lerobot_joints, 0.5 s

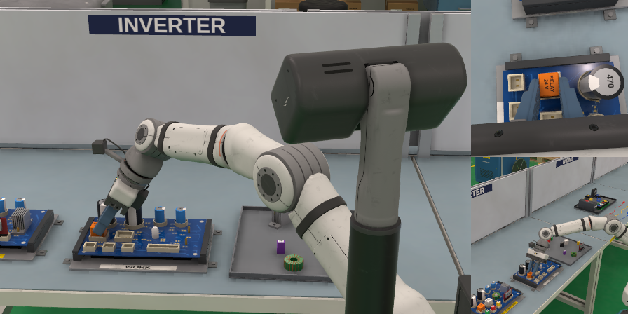R joints -39 47 56 28 57 -58, 604 555 855, 4 54 -84, 100 -7 0, 23. Torso joints 277. Camera -789 309 1578, 92 -2 -38, -2 -100 0
{"j1.pos": -39.0, "j2.pos": 47.4, "j3.pos": 55.6, "j4.pos": 28.4, "j5.pos": 56.7, "j6.pos": -58.4, "grip.pos": 21, "t1.pos": 276.6}

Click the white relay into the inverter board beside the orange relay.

{"j1.pos": -39.0, "j2.pos": 46.9, "j3.pos": 56.1, "j4.pos": 28.8, "j5.pos": 56.3, "j6.pos": -58.8, "grip.pos": 34, "t1.pos": 277.0}
